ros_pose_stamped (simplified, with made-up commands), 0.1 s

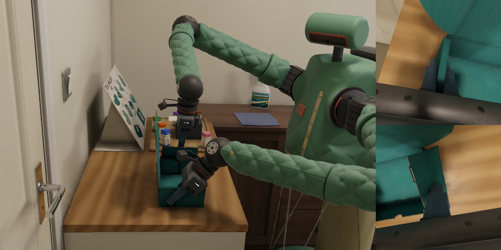R 686 81 107, 10 -2 -99, -20 -98 0, 0. L 769 292 26, 65 -14 -75, -21 -98 0, 9. Camera 1033 1337 647, -27 -90 -33, -96 27 4
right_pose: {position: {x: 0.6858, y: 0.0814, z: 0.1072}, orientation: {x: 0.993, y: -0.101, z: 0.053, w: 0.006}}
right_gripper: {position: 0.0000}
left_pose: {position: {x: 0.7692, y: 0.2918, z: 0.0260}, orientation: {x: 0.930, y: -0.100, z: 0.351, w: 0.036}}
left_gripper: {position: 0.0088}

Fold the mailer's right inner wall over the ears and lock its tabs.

right_pose: {position: {x: 0.6854, y: 0.0812, z: 0.1064}, orientation: {x: 0.993, y: -0.101, z: 0.053, w: 0.007}}
right_gripper: {position: 0.0400}
left_pose: {position: {x: 0.7696, y: 0.2913, z: 0.0246}, orientation: {x: 0.929, y: -0.094, z: 0.356, w: 0.035}}
left_gripper: {position: 0.0044}
